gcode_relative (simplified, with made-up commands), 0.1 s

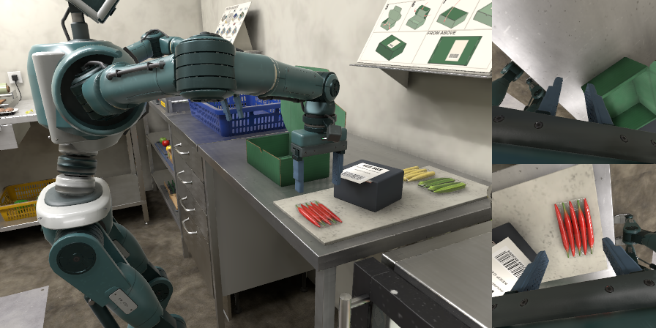R 460 -384 84, 0 -1 -100, -100 1 0, 84. L 466 148 138, 16 -17 -97, 67 -70 23, 35. Base. Camera 34 -1045 402, 34 88 -33, 92 -38 -4

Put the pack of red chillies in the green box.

T1 G91 G1 X-3.8 Y-3.2 Z-13.5 A0.3 B0.4 C-1.5 S80.8
